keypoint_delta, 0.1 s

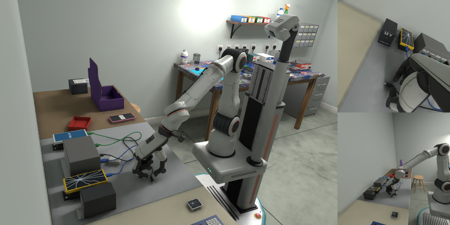R -14 715 847, 16 99 -7, -97 14 -22, 7, tips 24 46 155, 25 88 157, 9 61 105, -14 57 94, -30 55 84. Base. Camera 727, 4 44 90, 100 -8 0

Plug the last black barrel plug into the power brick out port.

R500512499499500500499500500t500500500i500500500m500500500r500500500l500500500 B500500500
